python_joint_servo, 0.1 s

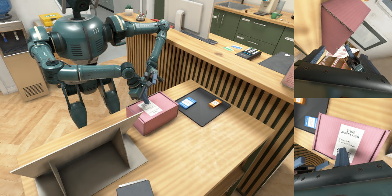R joints 89 1 -93 71 -91 62 36, 513 143 118, 16 40 -90, 59 -77 -23, 0. L joints 74 85 -116 129 -79 -25 79, 420 221 107, 79 -59 -19, 39 24 89, 110. Torso joints 401. Base. Camera 1128 -263 728, -65 43 -62, 54 84 2
right.servo_j([1.558, 0.019, -1.619, 1.246, -1.587, 1.079, 0.624])
right.gripper.move(0.000)
left.servo_j([1.290, 1.486, -2.024, 2.259, -1.378, -0.433, 1.379])
left.gripper.move(0.110)
torso.move(0.401)
base.move(0.000, 0.000, 0.000)

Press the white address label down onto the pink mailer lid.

right.servo_j([1.556, 0.039, -1.634, 1.317, -1.613, 1.065, 0.683])
left.servo_j([1.289, 1.484, -2.024, 2.256, -1.380, -0.434, 1.382])
